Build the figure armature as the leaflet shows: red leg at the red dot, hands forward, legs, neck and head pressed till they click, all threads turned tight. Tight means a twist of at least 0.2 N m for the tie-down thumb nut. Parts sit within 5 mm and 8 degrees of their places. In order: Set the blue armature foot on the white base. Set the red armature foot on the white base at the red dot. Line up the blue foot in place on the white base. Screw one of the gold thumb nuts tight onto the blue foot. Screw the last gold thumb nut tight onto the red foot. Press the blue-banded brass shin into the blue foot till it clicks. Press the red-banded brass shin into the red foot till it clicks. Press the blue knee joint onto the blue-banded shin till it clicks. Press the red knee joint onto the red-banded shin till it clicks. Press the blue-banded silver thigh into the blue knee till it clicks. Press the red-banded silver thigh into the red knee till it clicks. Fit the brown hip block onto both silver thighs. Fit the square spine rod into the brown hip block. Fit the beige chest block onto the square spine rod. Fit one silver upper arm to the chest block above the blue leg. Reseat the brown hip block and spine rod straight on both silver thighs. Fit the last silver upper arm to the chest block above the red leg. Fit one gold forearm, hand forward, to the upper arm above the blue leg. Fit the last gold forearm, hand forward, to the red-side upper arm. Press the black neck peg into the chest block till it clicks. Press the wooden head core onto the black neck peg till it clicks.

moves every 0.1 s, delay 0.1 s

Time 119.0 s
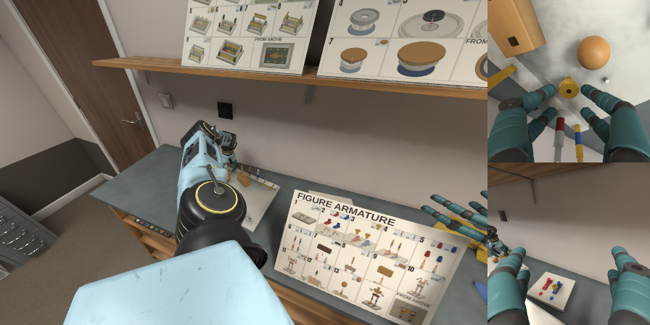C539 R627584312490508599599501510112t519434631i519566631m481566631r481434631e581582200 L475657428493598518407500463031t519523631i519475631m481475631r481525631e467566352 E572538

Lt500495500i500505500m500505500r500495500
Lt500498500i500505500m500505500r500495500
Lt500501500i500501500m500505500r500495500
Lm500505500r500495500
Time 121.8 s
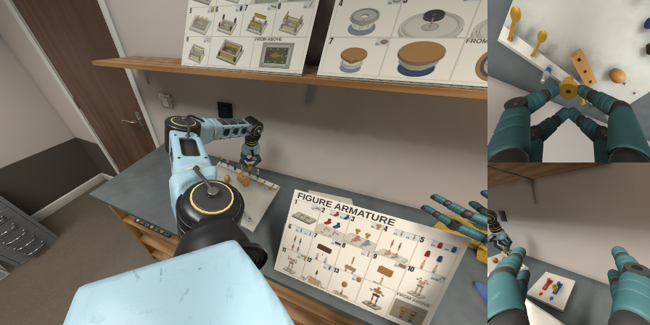C539 R627584312490508599599501510112t519434631i519566631m481566631r481434631e581582200 L508633411498598518401500489019t519517630i519482631m481495630r481505630e456560348 E572538

L565504464499516499500
L564504464500516499500
L564504464500516499500
L564504463500516500500
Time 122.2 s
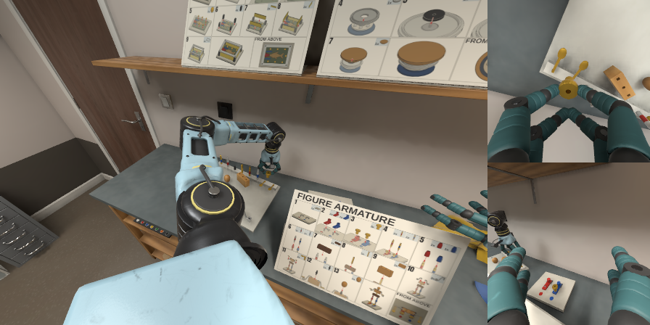C539 R627584312490508599599501510112t519434631i519566631m481566631r481434631e581582200 L531635399501599517400500508019t519517630i519482631m481495630r481505630e466561352 E572538

L564504464500516500500
L564503464500516499500e547505505
L564503464500516499500e549505501
L564503464501516499500
